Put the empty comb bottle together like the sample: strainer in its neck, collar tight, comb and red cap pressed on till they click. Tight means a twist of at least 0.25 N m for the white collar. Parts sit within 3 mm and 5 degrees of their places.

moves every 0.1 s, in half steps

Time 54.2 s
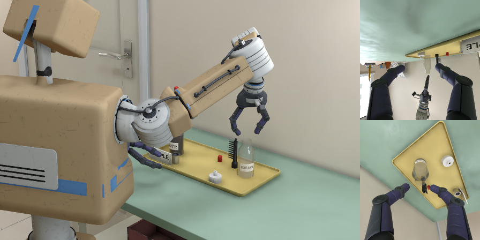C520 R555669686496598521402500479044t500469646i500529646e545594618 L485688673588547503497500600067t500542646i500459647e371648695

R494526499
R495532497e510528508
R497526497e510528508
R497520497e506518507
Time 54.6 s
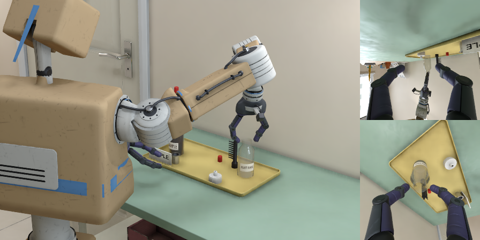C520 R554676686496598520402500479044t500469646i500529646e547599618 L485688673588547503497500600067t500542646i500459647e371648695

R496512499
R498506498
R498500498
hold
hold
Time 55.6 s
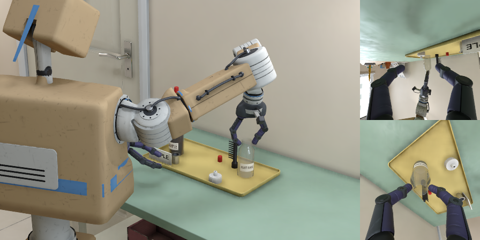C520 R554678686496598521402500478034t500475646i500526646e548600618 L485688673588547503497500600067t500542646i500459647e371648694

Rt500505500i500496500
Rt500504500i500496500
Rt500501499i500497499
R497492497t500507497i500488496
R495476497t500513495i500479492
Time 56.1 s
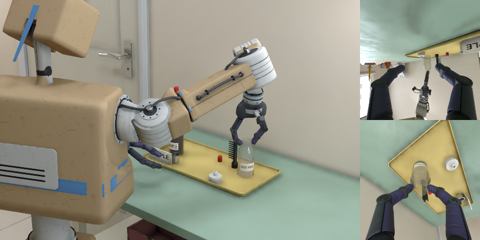C520 R555677686496598521402500479028t500479645i500523646e548600618 L485688673588547503497500600067t500542646i500459647e371648694

R489458496500496500500t500516494i500477491
R463446490500490500500i500478492
R432446483500482500500
R406456474500478500500
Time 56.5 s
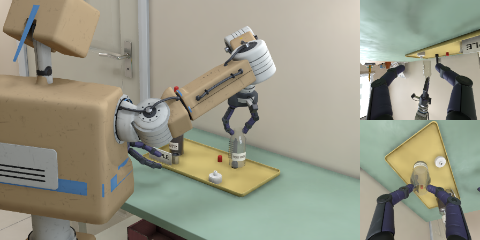C520 R545667684494598521405501470025t500480645i500522646e547595616 L484687673588547503497500600067t500542646i500459647e371648694

R391466472498474500500
R384478469498472500500
R382490469498472500500e490484502
R384504469498474502500e488488511
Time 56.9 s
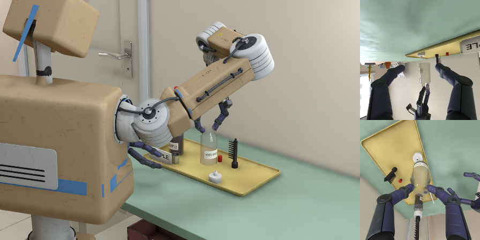C520 R521664678491598519412501452025t500480645i500522646e546592614 L484688673588547503497500600067t500542646i500459647e371648694

R386516469498476502500e488496521 L500498498
R404536473498480502500e490508529 L514500499
R428550482498486502500 L529500500
R456550487498492502500 L545502500
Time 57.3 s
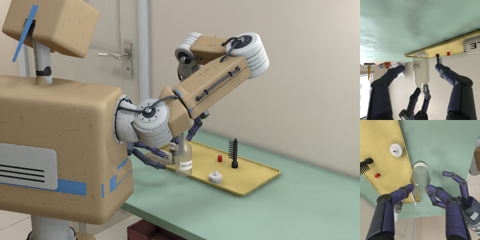C520 R505671674489598517419501442025t500480645i500522646e543592619 L488688673588547503497500600067t500542646i500459647e374648694

R480542494 L553502500
R495528497500498502500 L549502501
R497518497t500510497i500485496 L539502501e539494483
R498508498t500506498i500491498 L525500501
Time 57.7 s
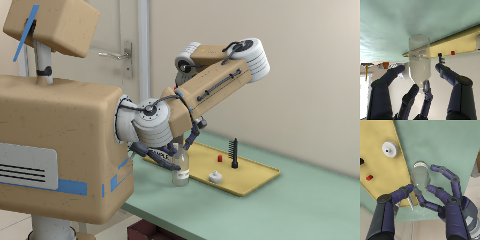C520 R503678674488598517420500440026t500479645i500522646e544596621 L499689673588547502497500600067t500542646i500459647e383648689

L512498499
R496498499 L504498499
hold
hold
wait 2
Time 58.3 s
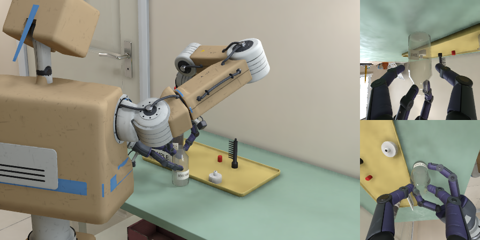C520 R502679674488598517420500440027t500479645i500522646e544596621 L501690673588547503497500600067t500542646i500459647e385648689

Rt500503499i500495499 L502496498t500495500i500505500
Rt500501500i500499500 L504496499
Rt500498500i500502500 Lt500495500i500505500
R498494498t500496500i500504500 Lt500495500i500505500
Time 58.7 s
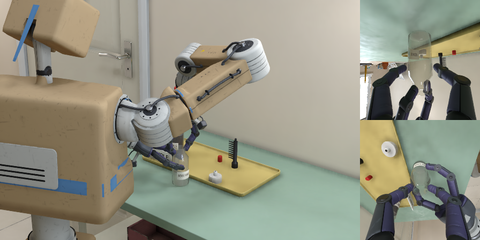C520 R503679674488598517420500440030t500477646i500524647e544596621 L501689673588547503497500600057t500537646i500463647e386648688

R498478498t500496500i500504500 Lt500495500i500505500
R498464500500502500500 Lt500495500i500505500
R495460515498516498500t500498500 Lt500495500i500505500
R491468533495530497500t500498500 L498498498t500499500i500501500
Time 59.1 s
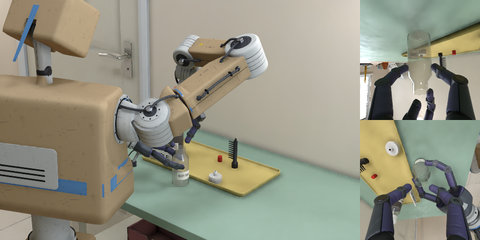C520 R502672676489598517415500447037t500474646i500527647e543593621 L501689673588547503497500600048t500532647i500467647e386648688

R488482548493548495500 Lt500489497i500516496
R488496556491566496500e444486560 Lt500479494i500531490
R489508558491574496500t500499500 Lt500472490i500541483
R490514554491574498500 L498498498
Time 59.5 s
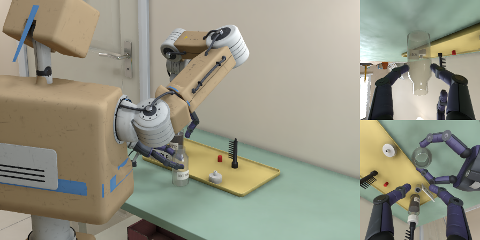C520 R501672686497599513401500484039t500472646i500528647e532590633 L501690674588547503497500600045t500530646i500469646e386648688

R489522552490576500500e438510561 Lt500472490i500540483
R491526549490574500500e437512555
R491532549492574500500
R491540549492574502500
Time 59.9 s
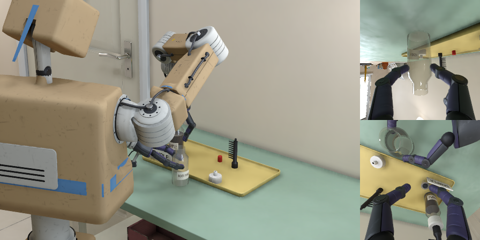C520 R500678697502600505408500538039t500472646i500528647e519594646 L501690674588547503497500600044t500530646i500469646e386648688

R493550551493568504500
R493554549495560505500
R494544536498538502500
R495528522500516500500
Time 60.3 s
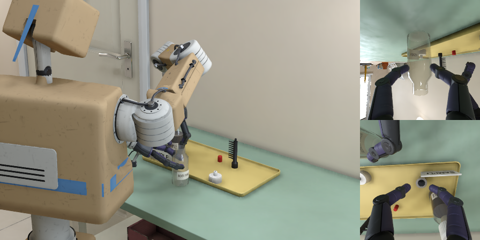C520 R499690708500600499432501573039t500472646i500528647e509605655 L501690674588547503497500600044t500530646i500469646e386648688

R496514511
R499508504502500500500
hold
hold
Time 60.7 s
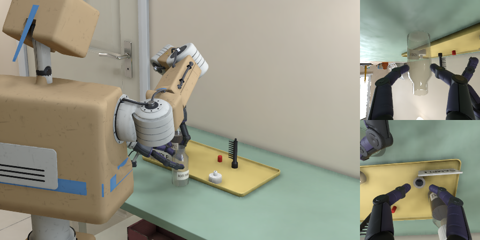C520 R499692709500600500433500574039t500472646i500528647e506608657 L501690674588547503497500600044t500530646i500469646e386648688

hold
R497512497
R499526496
R499530496
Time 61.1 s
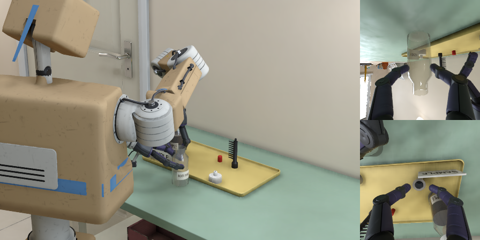C520 R499695709500600500432500574039t500472646i500528647e507610657 L501690674588547503497500600044t500530646i500469646e386648688

R499526496
R499520496
R497512497
R497506497
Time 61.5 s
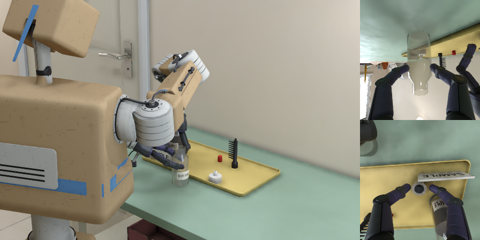C520 R499700709500600500432500574039t500472646i500528647e507613658 L501690674588547503497500600044t500530646i500469646e386648688

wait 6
R499498496
hold
hold
hold
R501496494t500504500i500495500
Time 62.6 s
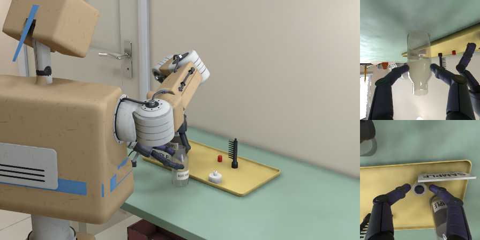C520 R499700709500600500432500574039t500472646i500527647e508613658 L501690674588547503497500600044t500530646i500469646e386648688

R500496492
Rt500504500i500495500
Rt500504500i500495500
Rt500504500i500495500
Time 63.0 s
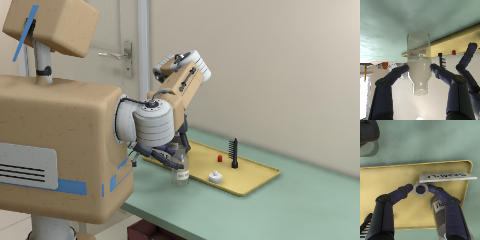C520 R499700709500600500432500574027t500477646i500521647e509613657 L501690674588547503497500600044t500530646i500469646e386648688

Rt500504500i500495500
Rt500504501i500495500
R499492496t500504501i500495500
R500474498500496500500t500501499i500496498
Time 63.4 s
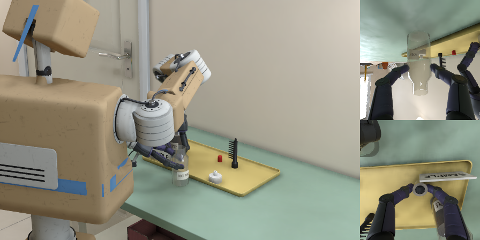C520 R499700709500600500432500574021t500480647i500518647e509612657 L501690674588547503497500600044t500530646i500469646e386648688

R500452500500488500500t500505497i500490496
R498434492500470500500t500509495i500484493
R498424482500452500500t500510496
R499424469500436500500t500510497e510434473
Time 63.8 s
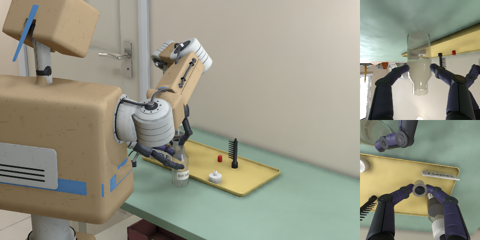C520 R499685707500600500416500553019t500481645i500517646e509604655 L501690674588547503497500600044t500530646i500469646e386648688

R501428459500426500500
R501434449500418500500
R500440445498416500500
R500448438498416500500
